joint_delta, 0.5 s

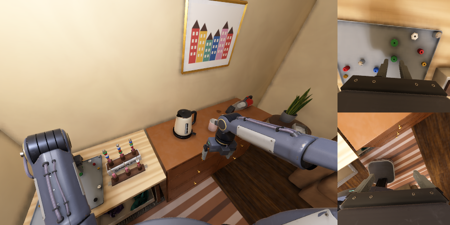R joints 7 4 11 112 -23 67 14, 364 -253 1063, 0 -1 -100, 0 -100 1, 110. L joints 19 48 -39 76 18 49 -30, 437 549 846, 0 0 -100, 42 -91 0, 31. Torso joints 533. Base. Camera 60 -4 1568, 80 -4 -60, -5 -100 0

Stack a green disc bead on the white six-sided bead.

L520528518498512468492500 B500500500
